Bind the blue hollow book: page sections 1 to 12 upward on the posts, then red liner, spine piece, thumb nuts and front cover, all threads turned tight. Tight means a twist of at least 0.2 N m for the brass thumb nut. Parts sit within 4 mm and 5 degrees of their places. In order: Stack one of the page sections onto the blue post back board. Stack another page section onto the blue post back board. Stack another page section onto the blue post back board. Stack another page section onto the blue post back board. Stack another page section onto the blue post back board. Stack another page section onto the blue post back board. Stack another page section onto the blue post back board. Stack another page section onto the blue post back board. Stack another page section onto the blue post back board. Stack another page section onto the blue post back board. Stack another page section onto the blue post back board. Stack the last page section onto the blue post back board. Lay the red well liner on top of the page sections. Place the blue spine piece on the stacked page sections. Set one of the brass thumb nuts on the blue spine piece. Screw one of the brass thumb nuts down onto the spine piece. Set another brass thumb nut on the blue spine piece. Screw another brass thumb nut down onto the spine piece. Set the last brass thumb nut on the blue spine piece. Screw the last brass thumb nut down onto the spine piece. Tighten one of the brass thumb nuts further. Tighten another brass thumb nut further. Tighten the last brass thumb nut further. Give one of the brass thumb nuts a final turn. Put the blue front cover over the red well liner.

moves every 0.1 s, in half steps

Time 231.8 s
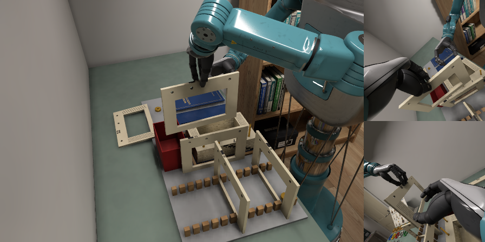C539 R532622440512503401401500488045t515517624i524577625m506577626e579639556 L513601414500600500529500404003t516461624i524444625m506444625e583569369

R513504431490506499500 L491500529500534500500
R509502442 L493500523500528500500
R506500468498500499500 L495500517498518499500
R502500488 L497500510498510499500
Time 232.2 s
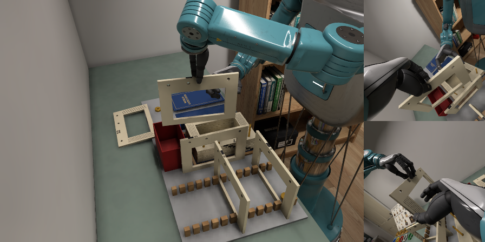C539 R533622430510500401401500490045t515517624i524577625m506577626e584645542 L511601418500600500512500401003t516461624i524444625m506444625e578569379

R501500498500500500500
hold
hold
hold
hold
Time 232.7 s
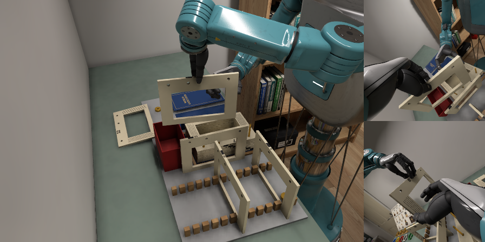C539 R533622430510500401401500490045t515517624i524577625m506577626e584645541 L511601418500600500511500401003t516461624i524444625m506444625e577568380

R500500494
R503502484498500499500
R504502472496498501500
R507502464494498500500
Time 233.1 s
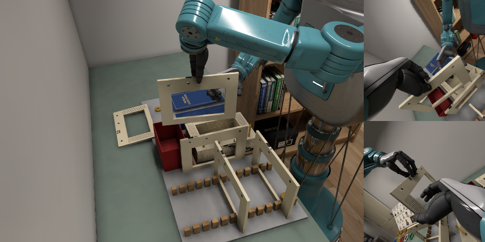C539 R534622427511498401401500489045t515517624i524577625m506577626e584646538 L511601418500600500511500401003t516461624i524444625m506444625e577568380

R503500470494498500500e498506472
R502502480e497504482
Re499502491
hold
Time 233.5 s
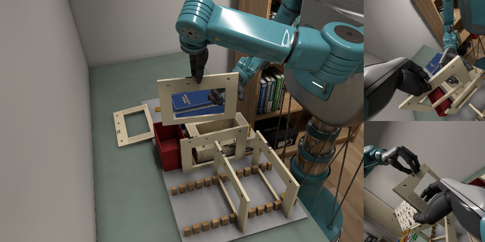C539 R534622422512496401401499488045t515517624i524577625m506577626e584647534 L511601418500600500511500401003t516461624i524444625m506444625e577569380

hold
Rt500504500i499497500m501496499
Rt500510500i499492500m501491499
Rt500513500i500488500m500487500
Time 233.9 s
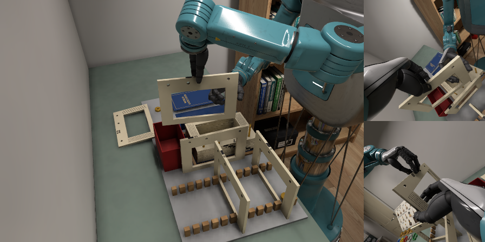C539 R534622422512496401401499488034t515523624i524572625m507571625e584647534 L511601418500600500511500401003t516461624i524444625m506444625e577569380

Rt500511500i500488500m500488500
Rt500502499i500500499m500500499
Rt501510497i499499498m500498497
Rt501517495i499496498m499495497
